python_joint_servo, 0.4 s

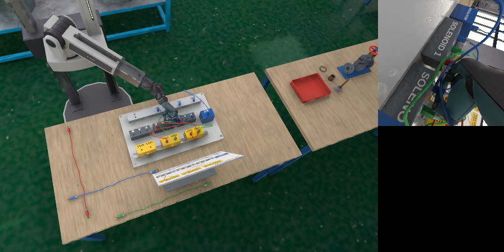R joints -49 68 125 -86 -33 22, 620 448 876, 82 -40 -41, 42 91 -6, 0, tips 17 35 106, 19 57 104, 7 32 72, -8 29 65, -18 31 58. Torso joints 708. Base. Camera 1256 192 2276, -37 23 -90, 36 93 9
arm.servo_j([-0.860, 1.181, 0.125, -1.492, -0.574, 0.375])
arm.gripper.move(0.000)
arm.move_thumb(0.017, 0.035, 0.106)
arm.move_index(0.019, 0.057, 0.104)
arm.move_middle(0.007, 0.032, 0.072)
arm.move_ring(-0.008, 0.029, 0.065)
arm.move_little(-0.018, 0.031, 0.058)
torso.move(0.708)
base.move(0.000, 0.000, 0.000)

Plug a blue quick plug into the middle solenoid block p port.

arm.servo_j([-0.860, 1.184, 0.125, -1.483, -0.573, 0.367])
arm.gripper.move(0.010)
arm.move_thumb(0.017, 0.027, 0.106)
arm.move_index(0.017, 0.069, 0.105)
arm.move_middle(0.006, 0.035, 0.083)
arm.move_ring(-0.009, 0.031, 0.075)
arm.move_little(-0.018, 0.031, 0.066)
